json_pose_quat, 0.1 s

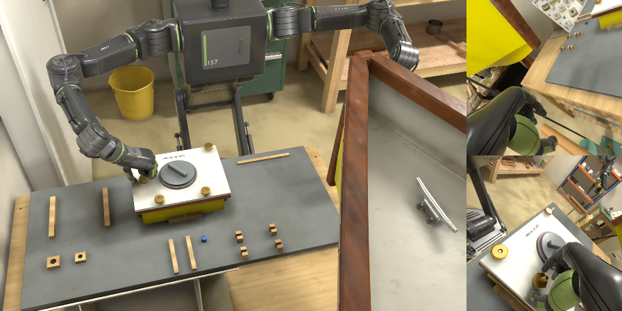R 452 -330 135, 1 0 -100, -15 99 0, 22, tips 16 21 124, 15 72 125, 6 44 74, -10 40 66, -21 39 59. L 476 377 192, 1 0 -100, -80 60 -1, 22, tips 15 -21 124, 15 -73 125, 7 -43 74, -10 -40 66, -21 -39 60. Base. Camera 1373 -308 1095, -69 18 -70, 25 97 1
{"right": {"position": [0.452, -0.330, 0.135], "rotation": [0.003, -0.076, 0.997, 0.002], "gripper": 0.022, "thumb": [0.016, 0.021, 0.124], "index": [0.015, 0.072, 0.125], "middle": [0.006, 0.044, 0.074], "ring": [-0.010, 0.040, 0.066], "little": [-0.021, 0.039, 0.059]}, "left": {"position": [0.476, 0.377, 0.192], "rotation": [0.002, -0.450, 0.893, -0.003], "gripper": 0.022, "thumb": [0.015, -0.021, 0.124], "index": [0.015, -0.073, 0.125], "middle": [0.007, -0.043, 0.074], "ring": [-0.010, -0.040, 0.066], "little": [-0.021, -0.039, 0.060]}, "base": [0.000, 0.000, 0.000]}

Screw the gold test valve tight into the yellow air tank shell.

{"right": {"position": [0.452, -0.328, 0.135], "rotation": [0.002, -0.252, 0.968, 0.002], "gripper": 0.016, "thumb": [0.016, 0.026, 0.124], "index": [0.015, 0.069, 0.125], "little": [-0.021, 0.040, 0.058]}, "left": {"rotation": [0.002, -0.450, 0.893, -0.004], "thumb": [0.015, -0.020, 0.124], "ring": [-0.010, -0.041, 0.065]}}
